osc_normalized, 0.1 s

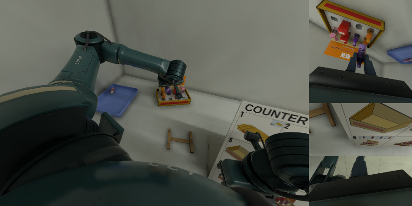R 269 -68 91, 0 0 -100, 54 -84 0, 0. L 497 327 141, 49 49 -72, -76 65 -7, 20. Base. Head 42 44. Camera 91 55 462, 54 48 -69, 67 -74 0

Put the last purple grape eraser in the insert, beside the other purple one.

[0.000, 0.000, 0.000, 0.000, 0.000, 0.000, 1.00, 0.028, -0.025, -0.095, 0.087, -0.059, 0.006, 0.83, 0.000, 0.000, 0.000, 0.000, 0.000]
